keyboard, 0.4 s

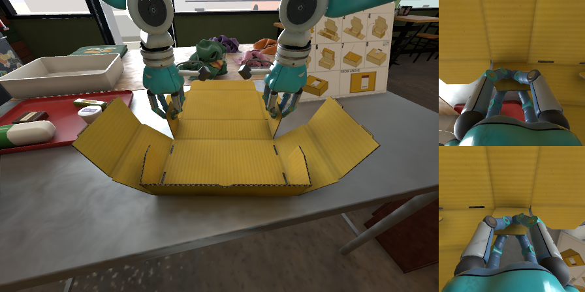R 143 225 373, 3 99 10, 71 -9 70, 0, tips 0 -7 122, 8 0 122, 0 7 123, -7 0 122. L -121 228 372, -2 100 9, 70 8 -71, 0, tips 0 7 122, 8 0 122, 0 -7 122, -7 0 122. Base. Head 0 42. Camera 290, 0 67 74, 100 0 0

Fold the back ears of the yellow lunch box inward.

R> a2 r3 s23 i19 e1 l2 x1 ring 0 0 1 L> d3 r3 s22 i19 q1 j2 x1
